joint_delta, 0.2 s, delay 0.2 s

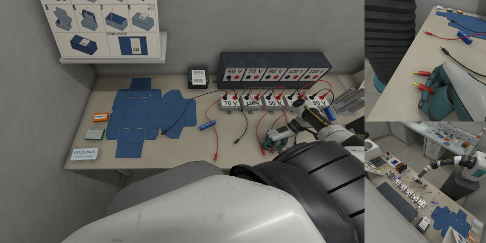R joints -12 58 59 103 -92 -92, 134 -516 -5, -42 21 -88, 44 90 0, 0, tips 18 39 103, 19 59 105, 7 44 67, -10 40 60, -21 40 54. Torso joints 429. Base. Head -20 60. Camera 53 -29 714, 46 -17 -87, -34 -94 0

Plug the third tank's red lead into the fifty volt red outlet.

R502499499498499500500t501510495i501489496m500501496r499502496l500501497 B500500500
